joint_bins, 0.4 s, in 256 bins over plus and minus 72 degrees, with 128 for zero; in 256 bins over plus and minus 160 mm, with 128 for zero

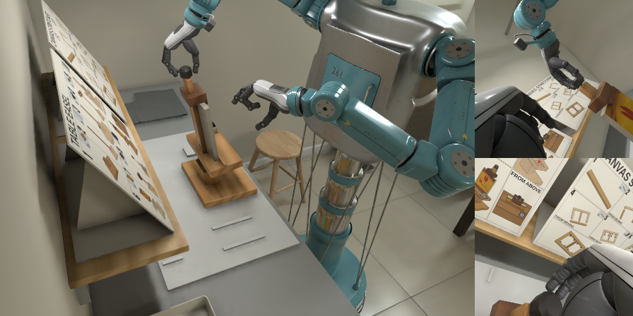R joints 128 33 -124 91 92 -80 84, 522 -246 459, -20 4 -98, 80 -57 -18, 41, tips 15 19 124, 21 75 125, 4 75 125. L joints 58 37 -52 111 72 -40 -3, 478 7 437, 26 -51 -82, -37 73 -58, 48, tips 15 -4 124, 15 -89 125, 6 -44 74. Torso joints 467. Camera 957 651 895, -46 -65 -60, -84 55 5

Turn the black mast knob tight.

116 152 146 127 145 155 32 111 128 128 128 128 128 128 128 128 128 128 128 128 128 128 128 128 125 128 128 128 128 128 128 128 128 128 128
